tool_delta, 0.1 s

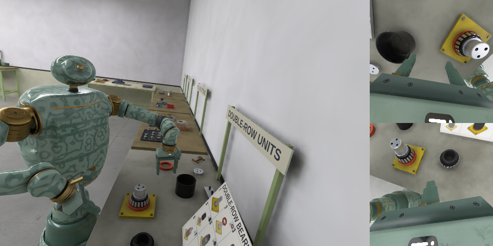R -242 510 528, 54 76 36, 56 0 -83, 0. L -27 514 824, 1 100 0, -94 1 -33, 75. Base. Camera 667, 4 29 96, 99 -13 0

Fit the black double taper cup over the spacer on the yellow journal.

R500500500500500500501 L500500500 B510522447
